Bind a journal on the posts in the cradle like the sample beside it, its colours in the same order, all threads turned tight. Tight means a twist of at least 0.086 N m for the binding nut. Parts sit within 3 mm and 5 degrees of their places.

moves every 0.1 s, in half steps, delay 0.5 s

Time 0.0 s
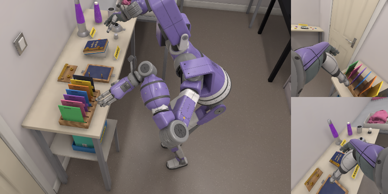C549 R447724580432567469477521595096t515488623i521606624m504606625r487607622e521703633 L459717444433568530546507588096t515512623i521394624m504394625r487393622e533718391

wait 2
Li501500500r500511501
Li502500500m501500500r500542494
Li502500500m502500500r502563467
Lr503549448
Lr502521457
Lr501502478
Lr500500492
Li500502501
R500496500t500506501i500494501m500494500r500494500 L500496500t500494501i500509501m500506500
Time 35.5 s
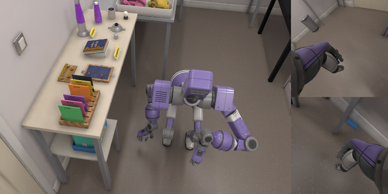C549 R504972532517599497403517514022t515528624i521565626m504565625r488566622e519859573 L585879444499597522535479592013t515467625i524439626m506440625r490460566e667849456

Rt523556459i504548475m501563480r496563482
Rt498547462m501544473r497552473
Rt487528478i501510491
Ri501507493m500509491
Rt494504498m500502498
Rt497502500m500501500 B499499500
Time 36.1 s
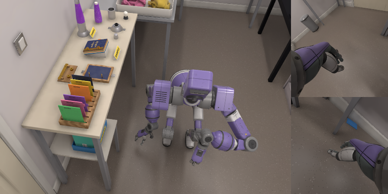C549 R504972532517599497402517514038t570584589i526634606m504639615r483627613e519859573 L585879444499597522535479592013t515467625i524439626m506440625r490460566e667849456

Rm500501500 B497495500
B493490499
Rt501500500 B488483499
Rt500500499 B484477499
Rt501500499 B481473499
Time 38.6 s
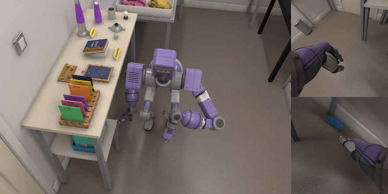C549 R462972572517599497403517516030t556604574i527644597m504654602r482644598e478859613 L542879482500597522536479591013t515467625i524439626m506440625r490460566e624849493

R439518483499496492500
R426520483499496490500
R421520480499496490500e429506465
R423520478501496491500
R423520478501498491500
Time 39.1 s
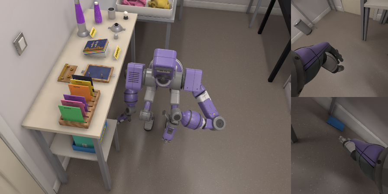C549 R457973571519598497403519515030t556604574i527644597m504654602r482644598e474860612 L542879482500597522536479591013t515467625i524439626m506440625r490460566e624849493

R423520480501498489500
R423520480499496490500
R423518480499496492500
R432518481499498492500
R444514485500498494500
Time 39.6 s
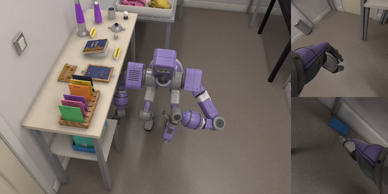C549 R438978565528596497405528512030t556604574i527644597m504654602r482645598e458862602 L542879482500597522536479591013t515467625i524439626m506440625r490460566e624849493

R465508491
R482502496
hold
hold
hold
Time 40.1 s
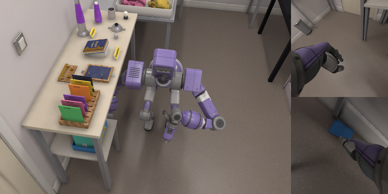C549 R420983560536593497407536509030t556604574i527644597m504654602r482645598e446863588 L542879482500597522536479591013t515467625i524439626m506440625r490460566e624849493

hold
hold
R501502502
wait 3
R496504501499500498500
R490510501
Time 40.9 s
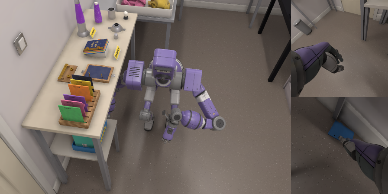C549 R418984560536593498407536509030t556604574i527644597m504654602r482645598e445863586 L542879482500597522536479591013t515467625i524439626m506440625r490460566e624849493

R480516503499500498500
R478522503501500497500
R478522503501500497500
R484518501
R490514501
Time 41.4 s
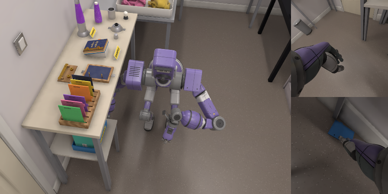C549 R417985560537593497407537509030t556604574i527644597m504654602r482645598e445864585 L542879482500597522536479591013t515467625i524439626m506440625r490460566e624849493

R496512501
R500510500
R499508498
hold
hold
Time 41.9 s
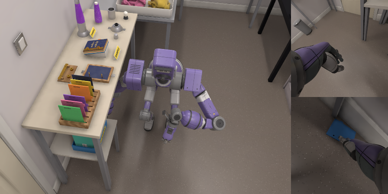C549 R412990561538592498408538509030t556604574i527644597m504654602r482645598e445868574 L542879482500597522536479591013t515467625i524439626m506440625r490460566e624849493

Rm501500500
hold
hold
R504500501
R506500500
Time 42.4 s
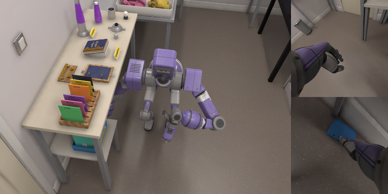C549 R412991561537593498408537509030t556604574i527644597m504654602r482645598e447870570 L542879482500597522536479591013t515467625i524439626m506440625r490460566e624849493

R508500499m501499500
R515502499
R523502500
R527500499m500499501
R532498500e495490529
R532498500e496492527
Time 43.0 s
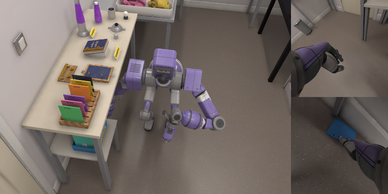C549 R412992561537593498407537509030t556604574i527644597m504655600r482645598e447870570 L542879482500597522536479591013t515467625i524439626m506440625r490460566e624849493

R532500500m500497503
R531500498m500497503
R532500500m500497504
R532500500m499496505
R531500498
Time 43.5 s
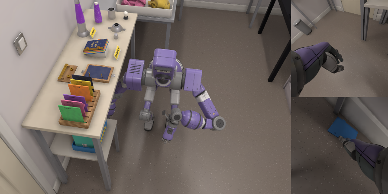C549 R419992561537593498408537509031t556604574i527644597m505656598r482645598e447869576 L542879482500597522536479591013t515467625i524439626m506440625r490460566e624849493

R529500498m499496505
R525500498m500496505
R519500500m500496506
hold
hold
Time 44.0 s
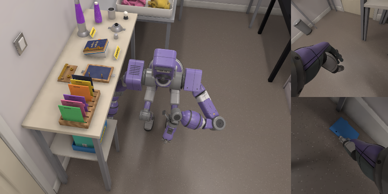C549 R426992560537593498408537509030t556604574i527644597m504654600r482645598e450869581 L542879482500597522536479591013t515467625i524439626m506440625r490460566e624849493

Rm500496504
Rm500496504
R504502501m500497503
R509502501
R515502501499500496500m501497503
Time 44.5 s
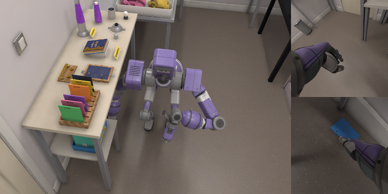C549 R429991560537593498407537509030t556604574i527644597m504654602r482645598e452869584 L542879482500597522536479591013t515467625i524439626m506440625r490460566e624849493

R526500502498500494500
R533498504
R541498503500500494500m500496504
R541498503500502494500
R540498501499502492500
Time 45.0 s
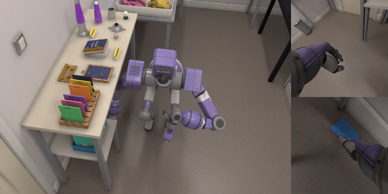C549 R431991560537593498408537509030t556604574i527644597m504654602r482645598e452869585 L542879482500597522536479591013t515467625i524439626m506440625r490460566e624849493

R544498504m499497503
R543498502500500494500
R543498502499500492500
R541498503497502492500e501496510
R541498503497502492500e503498509
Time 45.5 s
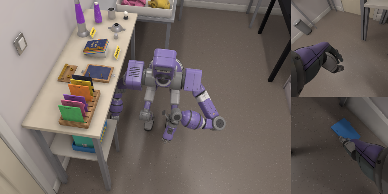C549 R441990561541591497409541510029t556604574i527644597m505652603r482645598e455868589 L542879482500597522536479591013t515467625i524439626m506440625r490460566e624849493

R542500505
R541498503500500494500
R541498503499500492500
R544498504499502492500
R542498505499502492500m500498503
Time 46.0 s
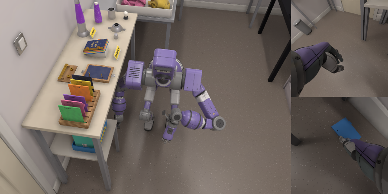C549 R451989562544590496411544510029t556604574i527644597m504652603r482645598e458868593 L542879482500597522536479591013t515467625i524439626m506440625r490460566e624849493

R543498502
R543498502500500494500m500499502
R543498502499502492500
R541498503499502492500m500499501
R541498503499502492500m500499501
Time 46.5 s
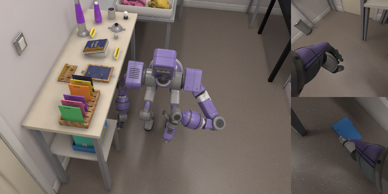C549 R461988562548588495413548511029t556604574i527644597m504653603r482645598e462868596 L542879482500597522536479591013t515467625i524439626m506440625r490460566e624849493

R541498503
R542498505500502494500e508500506
R541498503499502492500
R539498502497502492500m499498502
R540496501498502494500
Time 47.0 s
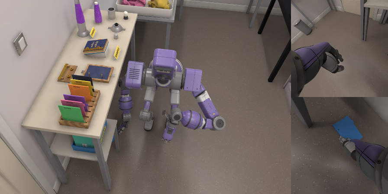C549 R473987563552585495415552512030t556604574i527644597m505655601r482645598e467868599 L542879482500597522536479591013t515467625i524439626m506440625r490460566e624849493

R539498502498502494500m499497504
R528498501500502494500m500496504
R518498502m500497503
R511496501
R504490501m500497503
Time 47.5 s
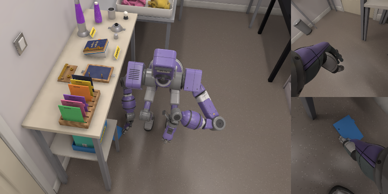C549 R482986563555583493417555512030t556604574i527644597m504654601r482645598e471867601 L542879482500597522536479591013t515467625i524439626m506440625r490460566e624849493

R498480501m500498502
R494472502501502502500m500501499
R485474505503506508500m500503498
R474478509505510513500m500502498
R464486512506514519500
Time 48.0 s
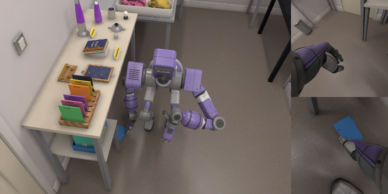C549 R487984564557582493419557513028t556604574i527644597m504651604r482645598e472867602 L542879482500597522536479591013t515467625i524439626m506440625r490460566e624849493

R456490515508518525500e520496510
R451492517509518526500
R450492515509518526500
R451492517509520526500
R451492517509520526500e511506494
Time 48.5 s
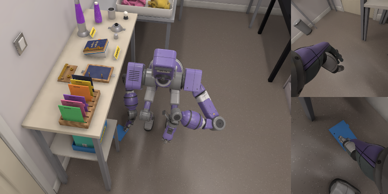C549 R481979565549587492415549520029t556604574i527644597m504653603r482645598e474863607 L542879482500597522536479591013t515467625i524439626m506440625r490460566e624849493

R451492517512518528500e497506491
R452492514511518526500e500510487
R454494514509518526500e506512487
R458494514508516525500e499512485
R467496509506512519500e497510486
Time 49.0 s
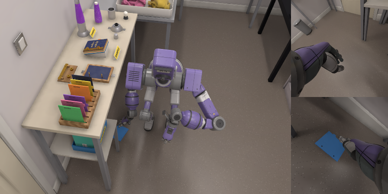C549 R466977570523597494412523541029t556604574i527644597m504653602r482645598e479864608 L542878482500597522536479591013t515467625i524439626m506440625r490460566e624849493

R477498508505508513500e499508490
R489500506e502504495
R496500501501502502500
hold
hold
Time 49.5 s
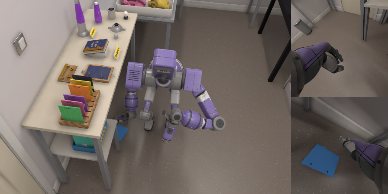C549 R455975573503600499415503553029t556604574i527644597m504653602r482645598e478866605 L542879482500597522536479591013t515467625i524439626m506440625r490460566e624849493

hold
Rt514491503i499498502m500499500
Rt529463517i497494505m500497501r501498501
Rt522430533i496491507m500487505r503494504
Rt487405537i496490507m500482505r504493504
Rt443401519i497492505m500484503r504493503
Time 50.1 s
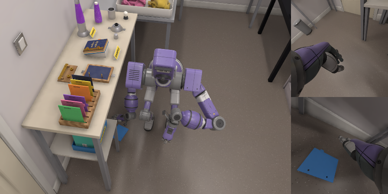C549 R453975574500600500416500555029t556604574i527644597m504653602r482645598e479867604 L542879482500597522536479591013t515467625i524439626m506440625r490460566e624849493

Rt440432502
Rt458463490r501496501
Rt482485491r500496501
Rr500497501
Rt497501500i500497503m500496503r500496503
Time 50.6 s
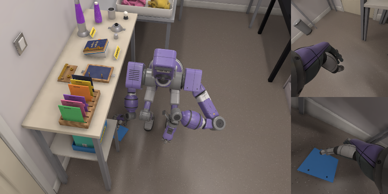C549 R453975574500600500416500555096t559502618i522631606m504633608r487636603e479867604 L542879482500597522536479591013t515467625i524439626m506440625r490460566e624849493

R499504496t499508506i500492507m500490507r500491508
R496508495500498500500t499512509i500489509m500487510r500488510
R494516489t500510507i500488509m500488509r500488509
R492522488500496500500t500507505i500495504m500495504r500495504
R490526484500496500500i500495503m500496502r500495503
